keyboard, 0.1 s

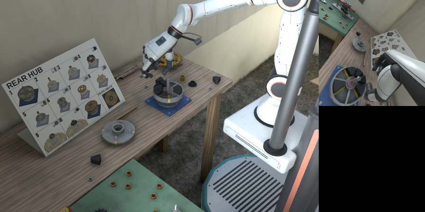R -24 828 1208, -10 99 7, -86 -5 -50, 31, tips 22 29 161, 24 99 157, 9 62 106, -14 57 94, -30 55 85. Base. Camera 957, -1 64 77, 100 1 0

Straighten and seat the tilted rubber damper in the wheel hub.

> f2 k1 q2 l1 x7 thumb -1 -1 0 index -1 -2 0
